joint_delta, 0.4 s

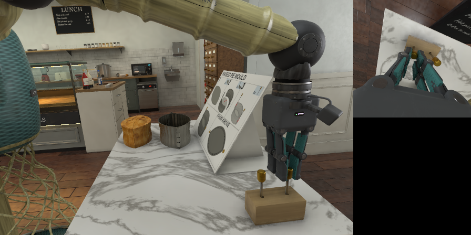R joints 116 42 22 51 -41 -69 -97, 877 -689 97, -1 0 -100, -99 10 1, 14. Torso joints 667. Camera 585 -1006 316, 22 94 -26, 97 -24 -6

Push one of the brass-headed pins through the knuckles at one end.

R506500498502500497501486
